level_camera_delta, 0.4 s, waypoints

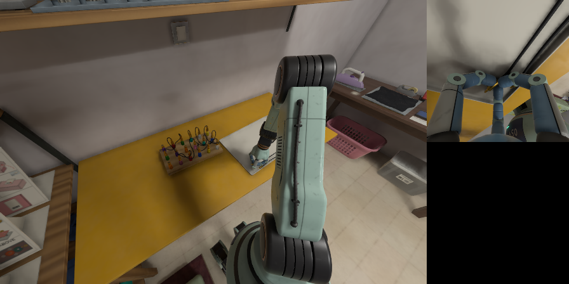R 242 708 442, -6 99 -12, 50 -8 -87, 6, tips 0 -12 132, 8 5 130, -10 7 132. Base. Head -34 49. Camera 713, 0 75 66, 100 0 0

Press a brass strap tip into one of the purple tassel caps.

R500503500500500500494t500507496i495497497m508494495 B500500500 E500500
